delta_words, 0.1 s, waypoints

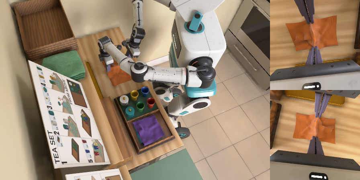R -41 1181 878, -34 93 -15, -41 0 91, 3. L -149 1185 828, 0 100 0, 41 0 -91, 3. Base. Camera 1230, 2 87 49, 100 -3 0

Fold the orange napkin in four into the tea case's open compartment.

R right 4 up 12 tipaway 0 open 1 L right 4 up 12 tipaway 0 open 2 B500500500
